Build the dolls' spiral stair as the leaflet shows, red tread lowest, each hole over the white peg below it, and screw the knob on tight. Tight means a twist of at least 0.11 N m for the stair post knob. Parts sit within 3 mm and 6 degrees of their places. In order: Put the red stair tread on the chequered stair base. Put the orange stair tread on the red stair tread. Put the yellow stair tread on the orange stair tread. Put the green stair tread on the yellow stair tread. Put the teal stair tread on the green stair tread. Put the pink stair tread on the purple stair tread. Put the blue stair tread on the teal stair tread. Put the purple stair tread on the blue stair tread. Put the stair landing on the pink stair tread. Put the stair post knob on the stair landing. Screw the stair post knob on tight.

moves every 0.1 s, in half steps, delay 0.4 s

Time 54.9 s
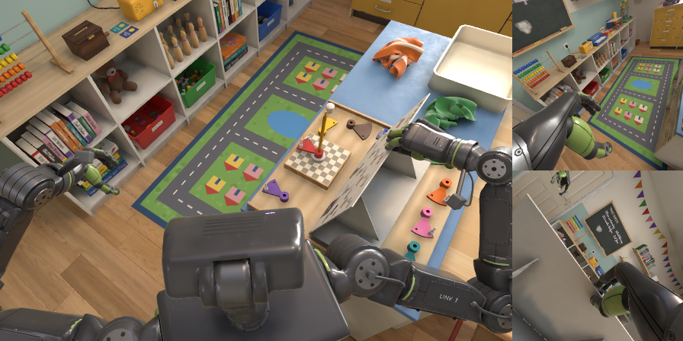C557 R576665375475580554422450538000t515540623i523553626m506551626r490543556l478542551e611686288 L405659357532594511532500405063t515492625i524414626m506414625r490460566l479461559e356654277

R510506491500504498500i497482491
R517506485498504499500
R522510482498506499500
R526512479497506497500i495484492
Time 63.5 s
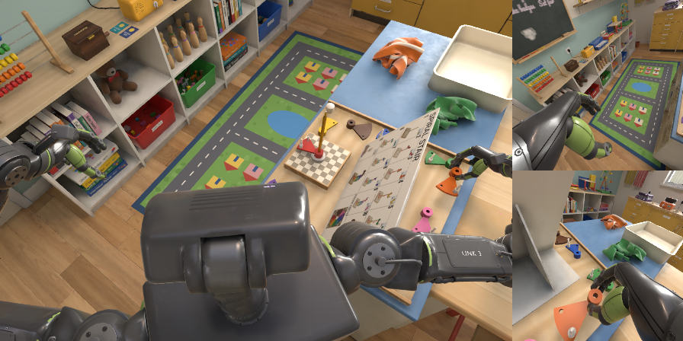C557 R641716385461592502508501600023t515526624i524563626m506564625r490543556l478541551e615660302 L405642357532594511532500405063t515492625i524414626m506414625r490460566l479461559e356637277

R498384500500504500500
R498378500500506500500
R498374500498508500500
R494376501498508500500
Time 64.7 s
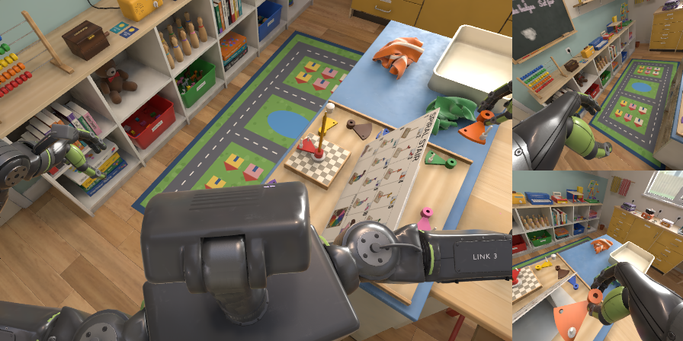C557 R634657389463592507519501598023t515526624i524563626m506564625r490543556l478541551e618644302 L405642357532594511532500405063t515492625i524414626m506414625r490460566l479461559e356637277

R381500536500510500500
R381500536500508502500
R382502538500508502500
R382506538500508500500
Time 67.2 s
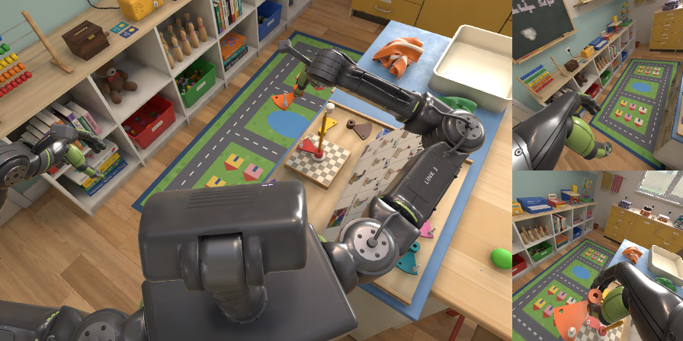C557 R523660425466593516543500590023t515526624i524563626m506564625r490543556l478541551e593636359 L404642357532594511532500405063t515492625i524414626m506414625r490460566l479461559e356637277

B504506492
B508513482
B514522470
R491498498 B520530459
B525538449
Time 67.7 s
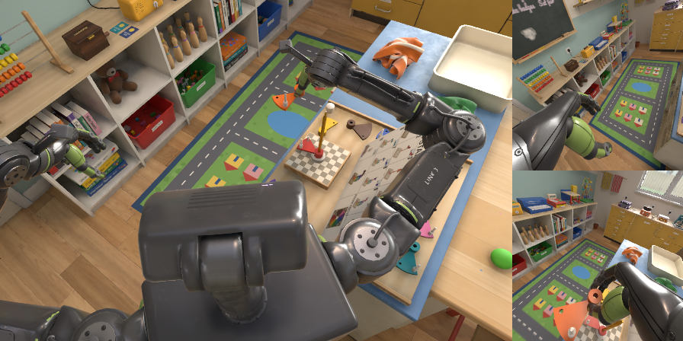C557 R523660425466593516543500590023t515526624i524563626m506564625r490543556l478541551e593636358 L404642358532594511532500405063t515492625i524414626m506414625r490460566l479461559e356637278

B530543442
B533547435
B536551429
B538554425
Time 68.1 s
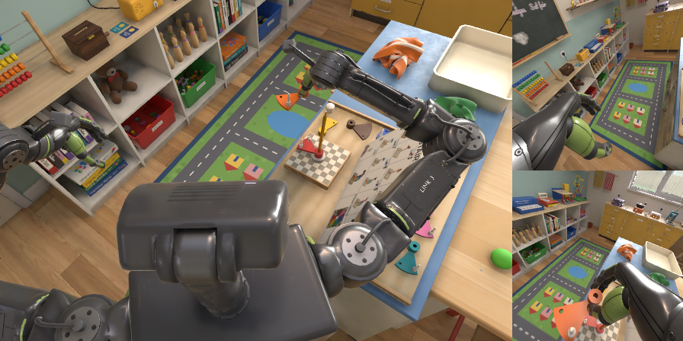C557 R526660424467592519550500586023t515526624i524563626m506564625r490543556l478541551e590636352 L402642367533594508524500403063t515492625i524414626m506414625r490460566l479461559e346637291

B540555424
B540555424
B538553426
B536551429
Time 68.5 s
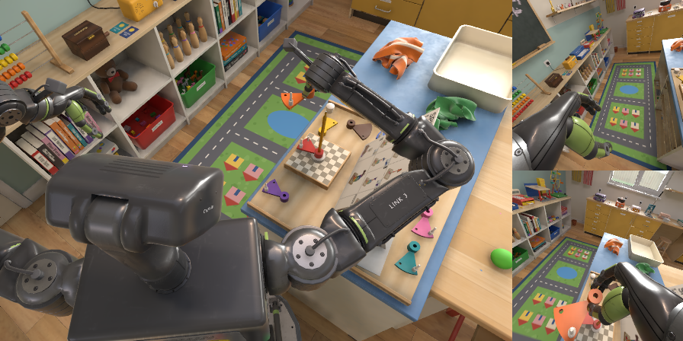C557 R530660422472593525566500575023t515526624i524563625m506564625r490543556l478541551e580636339 L398642390534594502505500400063t515492625i524414626m506414625r490460566l479461559e329637327

B533546435
B529542442
B524536451
B519529461
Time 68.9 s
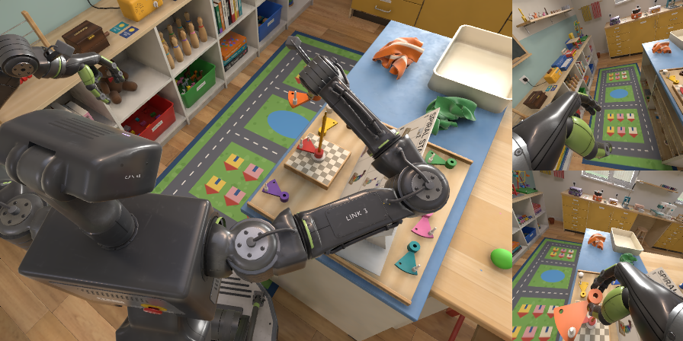C557 R535660419478593531581500558023t515526624i524563626m506564625r490543556l478541551e564636327 L398642418534594494482500402063t515492625i524414626m506414625r490460566l479461559e318637372

B514521471
B508513482
hold
hold
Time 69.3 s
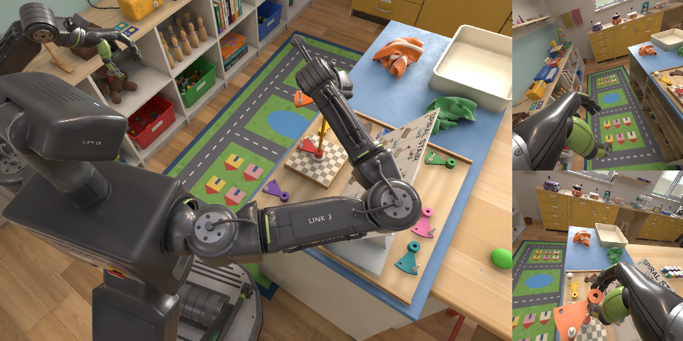C557 R539660416484593534591500543023t515526624i524563626m506564625r490543556l478541551e551636319 L404642440532594488464500407063t515492625i524414626m506414625r490460566l479461559e316637408

hold
hold
hold
hold
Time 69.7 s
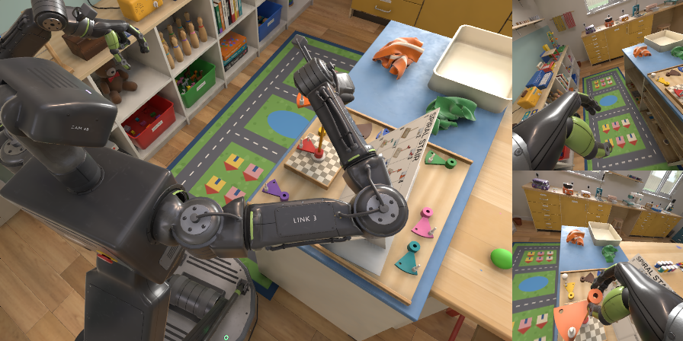C557 R540660415486593535593500537023t515526624i524563626m506564625r490543556l478541551e546636317 L407642446531594486459500409063t515492625i524414626m506414625r490460566l479461559e317637421

hold
hold
hold
hold
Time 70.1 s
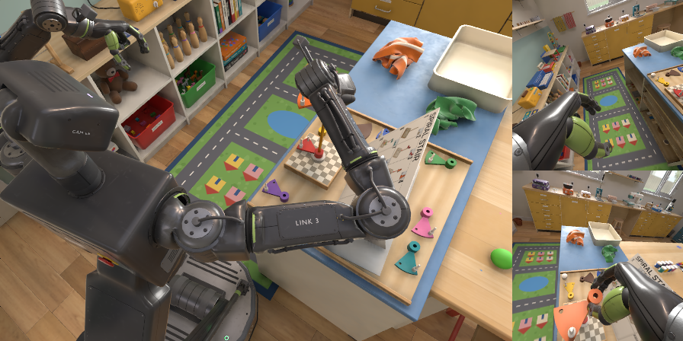C557 R540660414486593535593500537023t515526624i524563626m506564625r490543556l478541551e546636317 L407642445531594486459500409063t515492625i524414626m506414625r490460566l479461559e317637420

R506516499
R510534498500502500500
R508536498
R503528497502502501500
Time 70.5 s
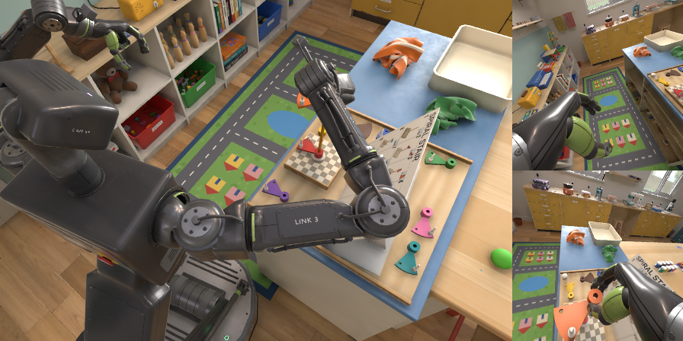C557 R540660414486593535593500537023t515526624i524563625m506564625r490543556l478541551e546636317 L407642446531594486459500409063t515492625i524414626m506414625r490460566l479461559e317637420

R501516496
hold
R498498499
hold
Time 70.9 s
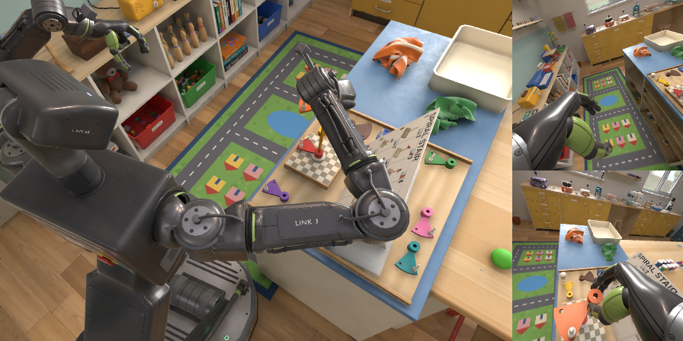C557 R542666414486593535593500536023t515526624i524563626m506564625r490543556l478541551e547638316 L407642446531594486459500409063t515492625i524414626m506414625r490460566l479461559e317637420

hold
hold
R500502498501502498500
R500508498501506498500
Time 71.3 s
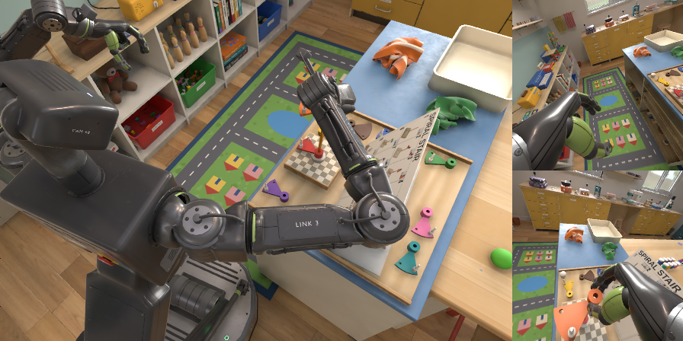C557 R542668414486592536593500536023t515526624i524563625m506564625r490543556l478541551e547639315 L407642446531594486459500409063t515492625i524414626m506414625r490460566l479461559e317637420

R500512498i498492498
R500514500
R500514498
R500514498
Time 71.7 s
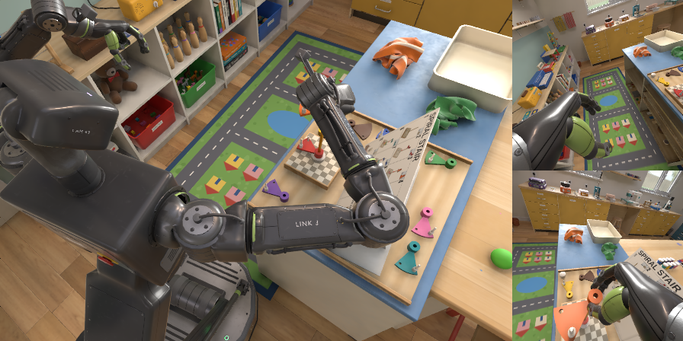C557 R542669414487592537594499535023t515526624i524563626m506564625r490543556l478541551e547639315 L407642446531594486459500409063t515492625i524414626m506414625r490460566l479461559e317637420

R500516498
R500520498
R500524498
R501530498
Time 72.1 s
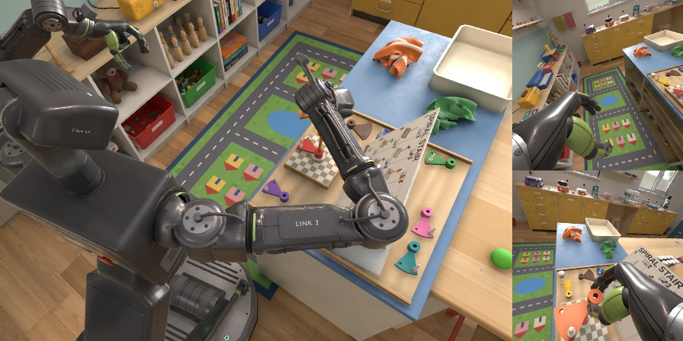C557 R542673414488592537594499533023t515526624i523563626m506564625r490543556l478541551e547640315 L407642446531594486459500409063t515492625i524414626m506414625r490460566l479461559e317637420

R501540498
R500548498t500513498
R500558498
R500562498t500511498i499494498m501497499e500514498
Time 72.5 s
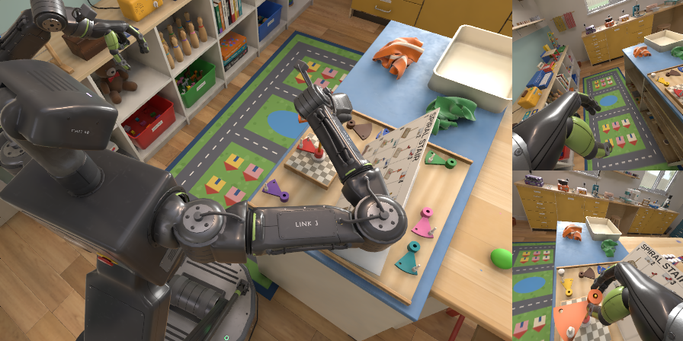C557 R542677414488592537594499534023t516525624i523562626m506563625r490543556l478541551e547641315 L407642446531594486459500409063t515492625i524414626m506414625r490460566l479461559e317637420

R501564498e499512502
R501562498502500500500t500510497i499496498m501498499
R500558498m500498499
R500552498t501512497i499495498m500497499
